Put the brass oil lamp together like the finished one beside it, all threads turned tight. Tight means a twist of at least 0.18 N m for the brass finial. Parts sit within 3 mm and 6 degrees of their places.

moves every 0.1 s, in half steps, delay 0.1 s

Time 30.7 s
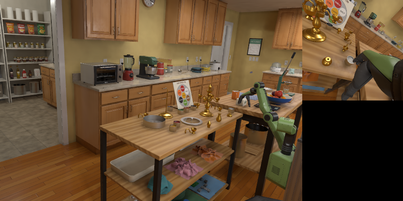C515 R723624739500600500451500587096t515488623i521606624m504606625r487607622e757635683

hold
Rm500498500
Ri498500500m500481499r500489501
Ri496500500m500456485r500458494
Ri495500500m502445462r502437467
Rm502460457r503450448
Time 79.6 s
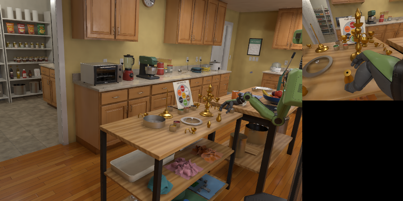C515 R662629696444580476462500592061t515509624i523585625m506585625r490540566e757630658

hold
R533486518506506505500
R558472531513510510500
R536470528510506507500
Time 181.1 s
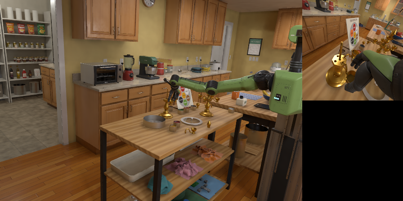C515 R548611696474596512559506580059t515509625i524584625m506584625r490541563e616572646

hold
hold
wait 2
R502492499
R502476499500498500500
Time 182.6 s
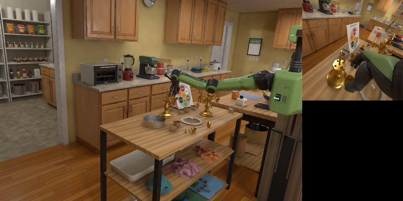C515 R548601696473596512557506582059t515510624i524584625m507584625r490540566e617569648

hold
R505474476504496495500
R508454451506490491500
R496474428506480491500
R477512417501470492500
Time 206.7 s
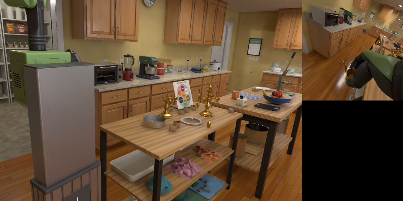C515 R364572666482598513560500580030t515523624i523569625m506568625r490543556e398567594

B580495444
B580495445
B581495444
B581495444
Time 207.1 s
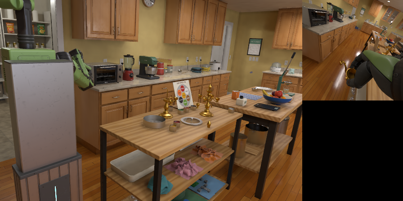C515 R372572690485598516573500569030t515523624i523568625m506568625r490543556e394567613

B580495444
B579495445
B579496446
B579496447
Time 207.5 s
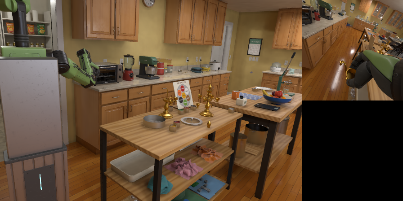C515 R386572716488598519584500554030t515523624i523568625m506568625r490543556e392567638

B578496446
B577496447
B575496449
B574496449
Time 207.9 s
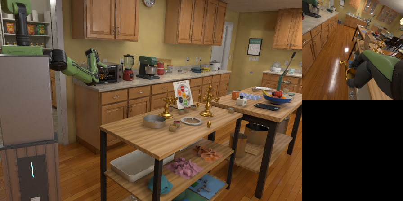C515 R398572733491598520591500541030t515523624i523568625m506568625r490543556e394567653

B572496450
B571497453
B569497455
B566497455
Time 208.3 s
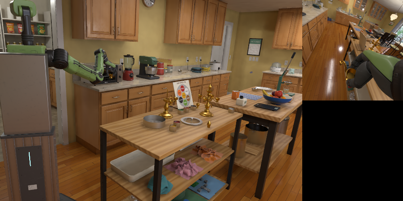C515 R415572749494598521596500527030t515523624i523568625m506568625r490543556e398567671

B564497455
B562498459
B560498461
B556498462
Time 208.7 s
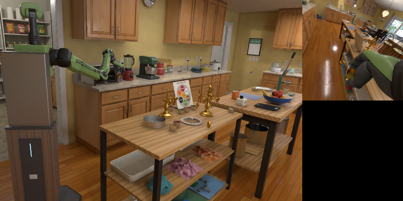C515 R432572761497598522599500514030t515523624i523568625m506568625r490543556e405567686

B554498462
R500498497 B551498466
B548499468
B544499470
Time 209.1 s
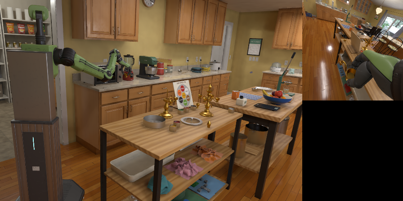C515 R447572770499598522600500503030t515523624i523568625m506568625r490543556e411567698

B541499472
R499498498 B538499473
B535499477
B532499479
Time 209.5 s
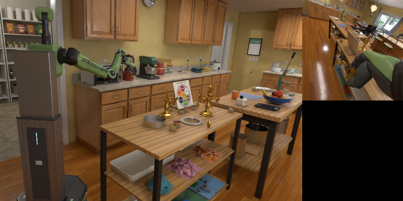C515 R459572775501598522600500494030t515523624i523568625m506568625r490543556e417567707

B528500482
R497498500 B524500485
B520500487
B517500487
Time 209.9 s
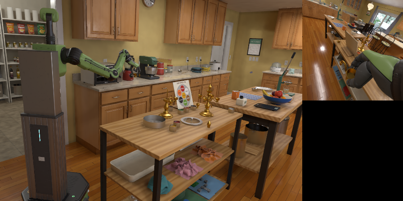C515 R467572779502598522599500489030t515523624i523568625m506568625r490543556e422567713

R499498498 B513500490
B509500492
Rt499513497 B505500495
hold
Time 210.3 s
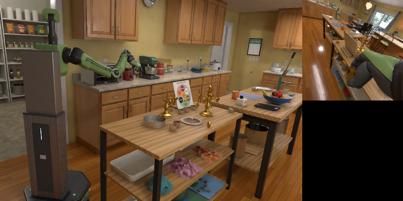C515 R471572781503598522599500486030t515523624i523568625m506568625r490543556e424567716

hold
hold
hold
hold
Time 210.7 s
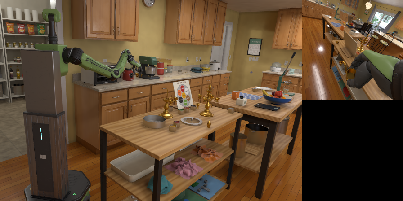C515 R471572781503597522599500486030t514523624i523568625m506568625r490543556e424567716

hold
hold
R499498498500500500500
B500500493
Rt502513498 B500500479
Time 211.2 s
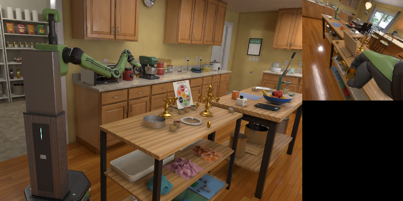C515 R471572780503597522599500486030t514523624i523568625m506568625r490543556e424567716

B500500461
R502500496 B500500446
R504498495 B500500435
B500500429
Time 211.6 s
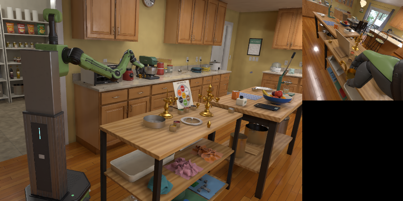C515 R481572765505598521597500476031t515523625i523568625m506568625r490543556e429567705

B500500429
B500500434
B500500444
B500500459
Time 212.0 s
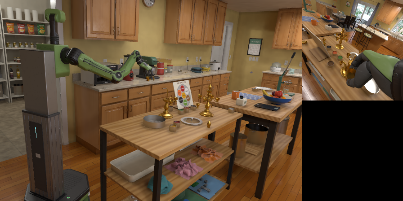C515 R499572730509598520590500457031t515523625i523568625m506568625r490543556e435567682

R498500501 B499500476
R498500504
R496500505
hold
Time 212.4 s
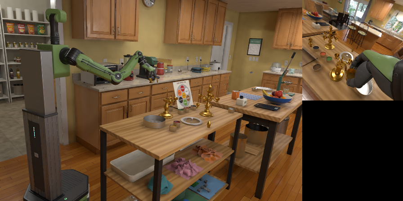C515 R504572714511597519587500450031t515523625i523568625m506568625r490543556e436567672

hold
hold
hold
hold
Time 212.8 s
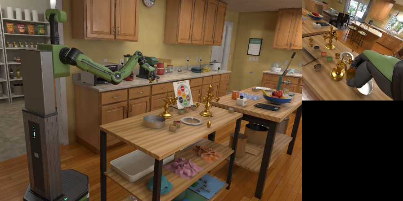C515 R504572715511597520587500450031t515523625i523568625m506568625r490543556e436567672

hold
hold
hold
hold
R519522518507502502500
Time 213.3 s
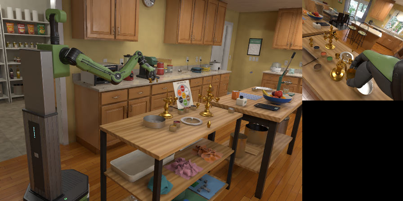C515 R504572715511597520587500450031t515523625i523568625m506568625r490543556e436567672

R540546533512506506500
R550566520511514512500
R550574493508522517500
R543582468503524518500
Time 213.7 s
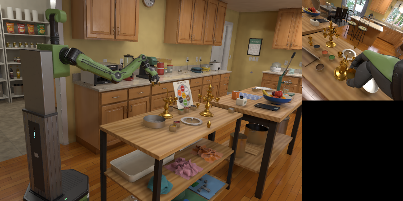C515 R511582719506597525583509445031t515523625i523568625m506568625r490543556e436566676

R535584454499522516500
R524576449498520511500
R516564455496516508500
R510538473498508504500
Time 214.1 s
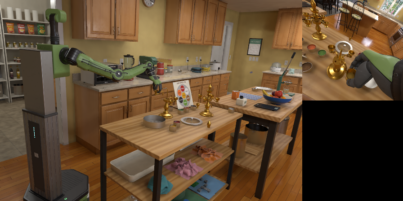C515 R518598710499597524572517433031t515523625i523568625m506568625r490543556e437563677

hold
R499498498
hold
hold
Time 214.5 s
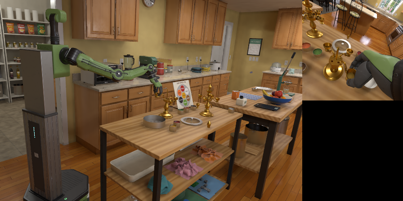C515 R518601708499597524571518431031t515523625i523568625m506568625r490543556e437562677

hold
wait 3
R513502500500492500500
R523504500499484498500
R523508500500486497500
